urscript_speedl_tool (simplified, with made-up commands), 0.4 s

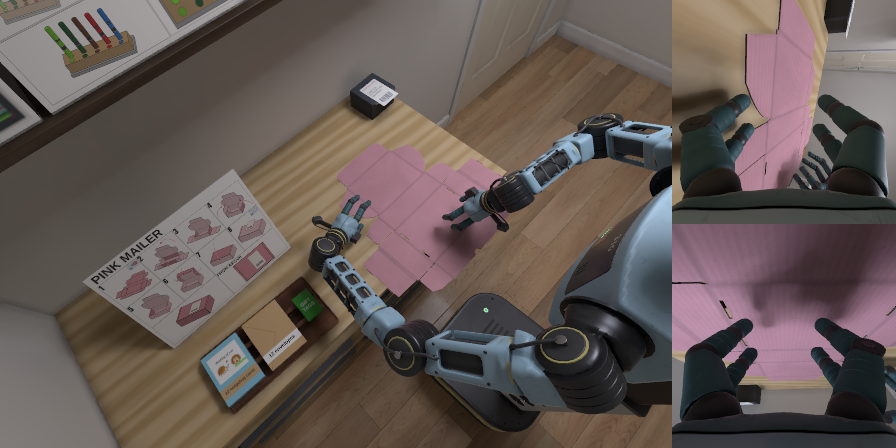R 281 923 491, -31 91 29, -71 -2 -70, 64, tips 19 -40 131, 19 40 131, -19 40 131, -19 -40 131. L -10 914 498, 41 48 78, 27 -88 40, 69, tips 19 43 131, 19 -43 131, -19 -44 131, -19 43 131. Base. Camera 1774, -7 89 45, 100 8 0

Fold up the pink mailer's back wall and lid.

right: speedl(in_tool([0.029, 0.007, 0.048, 0.01, 0.00, -0.01]), a=5)
right: rq_move(110)
right: set_thumb([0.000, 0.000, 0.000])
right: set_index([0.000, 0.000, 0.000])
right: set_middle([0.000, 0.000, 0.000])
right: set_ring([0.000, 0.000, 0.000])
left: speedl(in_tool([-0.001, -0.002, 0.001, -0.01, 0.01, -0.01]), a=5)
left: rq_move(96)
left: set_thumb([0.000, 0.000, 0.000])
left: set_index([0.000, 0.000, 0.000])
left: set_middle([0.000, 0.000, 0.000])
left: set_ring([0.000, 0.000, 0.000])
set_base([0.000, 0.000, 0.000])
